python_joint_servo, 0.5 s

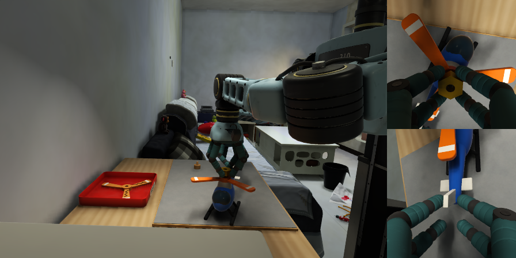R joints -4 53 -15 127 81 -77 61, 336 -150 854, -3 62 -79, 90 -33 -30, 13, tips 19 -15 131, 19 15 131, -19 15 131, -19 -15 131. L joints 72 19 -83 103 -106 95 87, 396 2 893, 0 0 -100, 100 8 0, 12, tips 19 12 131, 19 -16 131, -19 -14 131, -19 13 132. Torso joints 686. Base. Camera 516 612 1114, -5 -98 -18, -100 5 3
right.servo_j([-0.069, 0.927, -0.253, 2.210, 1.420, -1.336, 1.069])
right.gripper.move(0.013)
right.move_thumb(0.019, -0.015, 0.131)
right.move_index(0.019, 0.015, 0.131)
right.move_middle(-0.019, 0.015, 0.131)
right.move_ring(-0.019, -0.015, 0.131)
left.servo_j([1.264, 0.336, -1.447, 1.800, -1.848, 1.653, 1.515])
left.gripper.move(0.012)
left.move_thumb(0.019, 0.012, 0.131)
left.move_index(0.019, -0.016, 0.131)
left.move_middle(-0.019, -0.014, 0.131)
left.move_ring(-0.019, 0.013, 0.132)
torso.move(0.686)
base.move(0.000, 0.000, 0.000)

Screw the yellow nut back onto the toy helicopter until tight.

right.servo_j([-0.070, 0.927, -0.253, 2.211, 1.420, -1.336, 1.069])
right.move_index(0.019, 0.015, 0.132)
right.move_ring(-0.019, -0.014, 0.132)
left.servo_j([1.327, 0.342, -1.513, 1.804, -1.802, 1.600, 0.566])
left.gripper.move(0.000)
left.move_thumb(0.018, -0.010, 0.121)
left.move_index(0.019, 0.016, 0.115)
left.move_middle(-0.019, 0.016, 0.115)
left.move_ring(-0.019, -0.016, 0.115)
